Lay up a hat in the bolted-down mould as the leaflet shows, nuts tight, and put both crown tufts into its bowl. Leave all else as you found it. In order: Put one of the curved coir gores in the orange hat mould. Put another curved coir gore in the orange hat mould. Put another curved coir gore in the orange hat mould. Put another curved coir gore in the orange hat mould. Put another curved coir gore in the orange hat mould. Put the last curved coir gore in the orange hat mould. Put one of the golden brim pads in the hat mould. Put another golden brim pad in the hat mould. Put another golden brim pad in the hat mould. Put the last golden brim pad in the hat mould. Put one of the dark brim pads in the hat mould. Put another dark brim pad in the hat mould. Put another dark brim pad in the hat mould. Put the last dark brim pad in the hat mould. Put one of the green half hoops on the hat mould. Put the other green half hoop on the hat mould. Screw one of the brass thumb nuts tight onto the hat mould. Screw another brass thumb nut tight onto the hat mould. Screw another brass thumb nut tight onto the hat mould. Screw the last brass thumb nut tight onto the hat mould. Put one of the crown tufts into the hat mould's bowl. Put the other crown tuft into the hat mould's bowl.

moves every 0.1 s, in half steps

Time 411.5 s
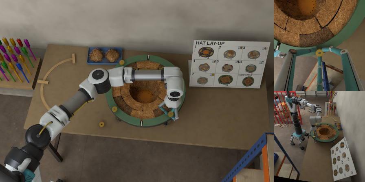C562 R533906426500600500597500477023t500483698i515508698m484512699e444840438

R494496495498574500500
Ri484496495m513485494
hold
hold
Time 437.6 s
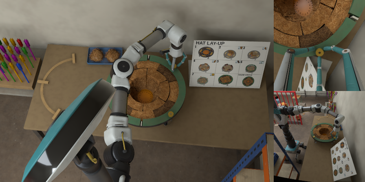C562 R541905501501600500513500599037t500475699i522512699m478513699e472825442

R500498498500350500500e514498499
R500496498500350500500
R500496498500350500500
R502496496498350500500
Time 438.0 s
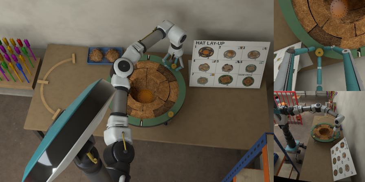C562 R541905501501600500431500573037t500475699i522512699m478513699e472824442

R502498496498352500500
R500498496498352500500
R500496496500350500500
R500496496500350500500e516498501
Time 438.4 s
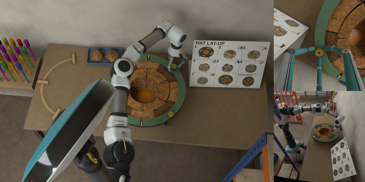C562 R541905501501600500400501494037t500475699i522512699m478513699e472824442

R500496496500376500500t500505500i496498500m504497500
R502498496500420500500t500511500i491495500m509495500
Rt500503499i496498499m504498499
Rt500506497i491495497m508495497
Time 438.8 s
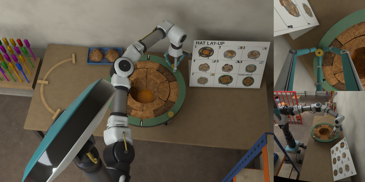C562 R541905501501600500413501450026t500480699i517510699m483510699e472822442

R500498496t500511495i486492494m515492494
Rt500513496i485491494m516491494
Ri486492495
Rt500511497
hold
hold
R498496496
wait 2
R498496496500548500500
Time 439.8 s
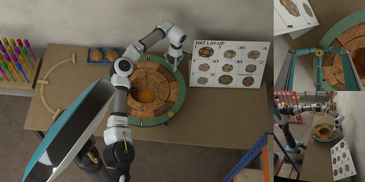C562 R541906501501600500413501450023t500482698i515508698m484509698e472822442

R498496496500598500500
R498496496500634500500
R500496494502646500500
R500496494502648500500
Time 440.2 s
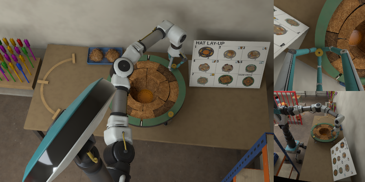C562 R541906501501600500401501513023t500482698i516508698m484509698e472823442

R500496496502650500500e516508501
R500496496502650500500i486494495m515490494
R500496496500652500500
R500494494500652500500
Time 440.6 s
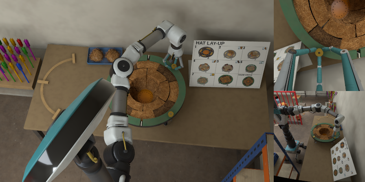C562 R541906501501600500447501585023t500482698i515508698m484510698e471824442

R500496494502650500500
R500496494502650500500
R500494494502650500500
R500494496502652500500t500509497i485493495m515488494e516508501
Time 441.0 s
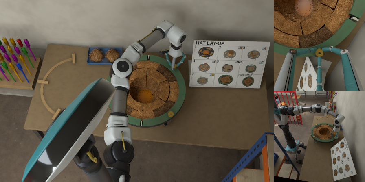C562 R541906501501600500532500595023t500483698i515509698m484510698e471825442

R502494494500650500500
R502494494500650500500
R502496494500650500500
R502496494502652500500
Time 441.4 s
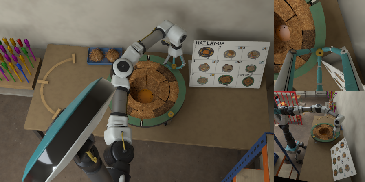C562 R541906502500600499594500535023t500483698i516509698m484510698e472826442

R500494494502652500500
R499494492502652500500e514504501
R499494492500650500500
R500494494500650500500i483494494m513488494
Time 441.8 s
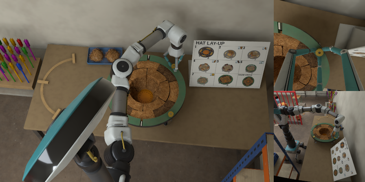C562 R541906502500600500586500449023t500482698i517508699m485510698e471826442

R500494494500650500500
R498494494500650500500
R498494494500650500500
R498494494500650500500
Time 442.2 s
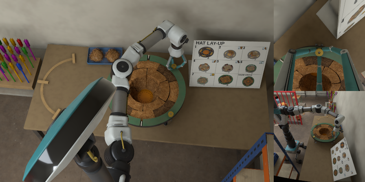C562 R541906501500600500515500401023t500481698i516508698m485509698e471827442

R498494494500644500500t500508498i487496496m510492496
R498494494500604500500t500503499i496499499m503497499
R498494496500558500500t500500499i501500500m500501500
Rt500499500i501501500m499501500
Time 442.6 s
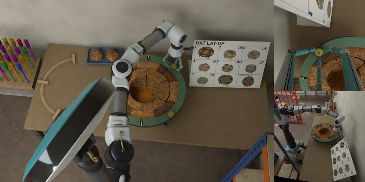C562 R541906501500600500451500413026t500480698i517507699m484509699e471828443

Rt500499500i501502500m498501500
R500496496t500499500i501502500m498501500
Rt500499500m498501500
Ri501501500
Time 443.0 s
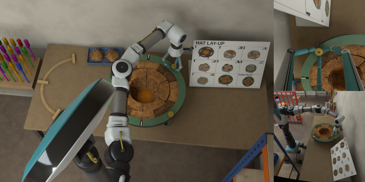C562 R541905501500600499449500414031t500478698i519510699m481510699e471828443

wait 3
R502500496
hold
hold
Ri501501500m499501500
Rt500499500i502502500m498501500
Rt500498501m498502501
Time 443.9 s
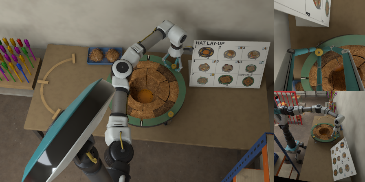C562 R541906501500600499449500414034t500477699i521511699m480511699e472828443

Rt500498501m498501501
R502498498500474500500t500498501i501501501e514498497
R502498498500428500500
R500496498500384500500
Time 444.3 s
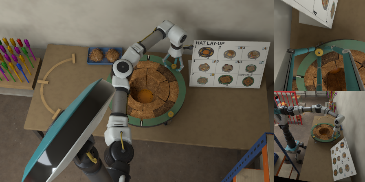C562 R541906501500600500471500404037t500475700i522513700m479512700e472827442

R500496496500360500500
R500496496500352500500
R500498496500350500500
R500498496500350500500
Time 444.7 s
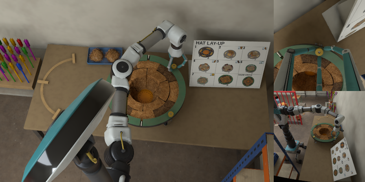C562 R541906501501600500554499416038t500475700i522513700m479512700e471827442

R500498496500350502500e518496499
R502496496498350500500
R502496496498350500500
R502498496500350500500
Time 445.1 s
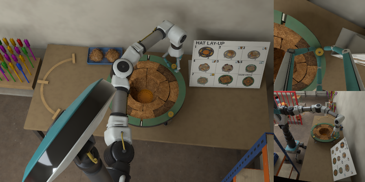C562 R541905501501600500599499488038t500475700i522513700m479512700e472826442

R500498498500350502500
R500498496500350502500
R500496496500350500500
R500496496500350500500
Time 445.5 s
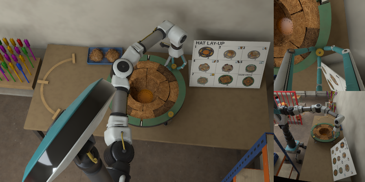C562 R541906501500600500572500569038t500475700i522513700m479512700e472826442

R500496498500350500500e516500499
R502498496498350500500
R502498496498350500500
R500498496498350500500
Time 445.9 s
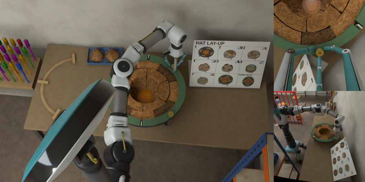C562 R541905501501600500493500600038t500475700i522513700m479512700e472825442

R500498496500350500500
R500498496500350500500e516498501
R500496496500350500500
R500496498500350500500
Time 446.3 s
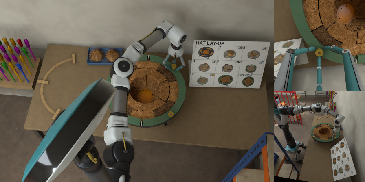C562 R541906501500600500418500557038t500475700i522513700m479512700e472823442

R502498498500350500500
R502498498500350500500
R502498496498350500500
R500496496500374500500t500506500i494497500m505497500
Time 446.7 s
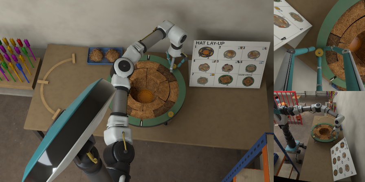C562 R541906501500600500404500474037t500475700i522513700m479512700e472823442

R500496496500420500500t500511500i490495500m509495500
R500496496500462500500t500505498i494497498m506497498
Rt500508497i490494496m511494496
R500498496t500513495i485491494m518490493
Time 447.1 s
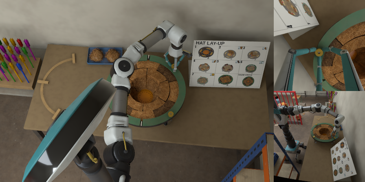C562 R541906501500600500413500450024t500480699i515509699m483509699e472823442

Ri486492495m517491494
Rt500513496
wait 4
R498494496
hold
hold
R498494496500548500500e514504499
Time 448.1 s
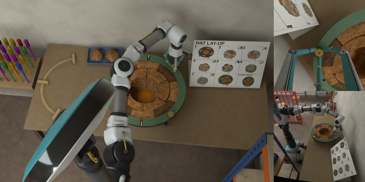C562 R541906501500600500413500451023t500481699i515508698m484509699e472823442

R498494496502598500500
R500494496502636500500i486495495m515489494
R500494494500646500500t500510497i488497496m512490495
R500494494500650500500t500508498i490499497m509491496
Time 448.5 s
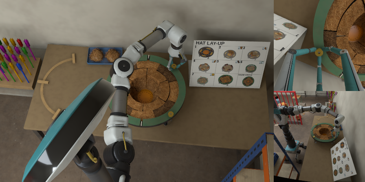C562 R541906501500600500403500525023t500481699i515508699m484509699e472823442

R500494496500650500500
R500494496502650500500i491497497m511491496e514508501
R500496496500650500500
R500494494500650500500
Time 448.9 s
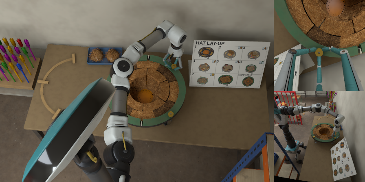C562 R541906501500600500458500591024t500481699i515509699m483509699e472824442

R502496494500650500500t500509498i490496497m513490495
R502494494500652500500
R502494494502652500500t500510497i487494496m515488494
R500494494502652500500t500511497i485493495m516486493e512508501
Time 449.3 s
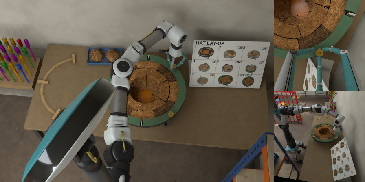C562 R541906501500600500544500590023t500482699i515509699m484510699e472825442

R500494494500650500500t500510496
R500494494500650500500i484493494
R502494494500650500500
R502494494500650500500
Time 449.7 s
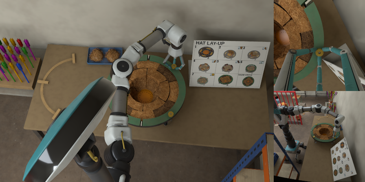C562 R541906502500600500597500523023t500482698i516509699m484510699e471826442

R499494492500652500500
R499494492500652500500e514506499
R499494492500652500500
R498494494500650500500t500511497i483496494m514487493
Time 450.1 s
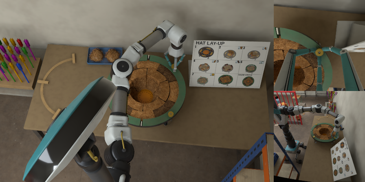C562 R541906502500600500579500439023t500481698i516508699m485509699e471826442

R500494494500650500500
R498494494500650500500
R498494494502650500500
R498494494502650500500
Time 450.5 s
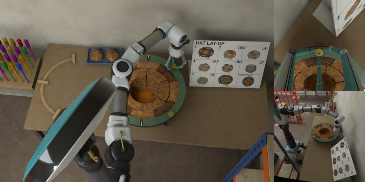C562 R541906501500600500504500400023t500481699i515508699m484509699e471827443

R498494494500644500500t500509497i488497496m510490495e516504499
R498494494500604500500t500503499i496499499m504497499
R498494496500558500500t500499500i501500500m500501500
Ri502501500m499501500
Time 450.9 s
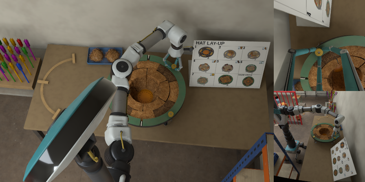C562 R541906501500600500449500414026t500479699i517508699m483510699e471827442

Rt500499500i502502500m499501500
Rt500498500m498501500
Rt500497500i502502500m497502500
hold
